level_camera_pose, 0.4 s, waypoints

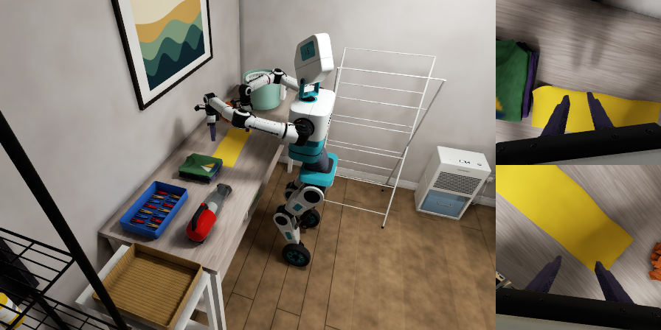R -20 1019 1686, 0 100 0, -28 0 96, 76. L -218 1009 1547, 0 100 0, -3 0 100, 40. Base. Camera 1111, 0 62 78, 100 0 0
R495755672500600500472500596076 L446752637500600500497500600040 B500500500

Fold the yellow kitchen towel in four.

R494756669500600500479500598073 L447753638501600500501500600046
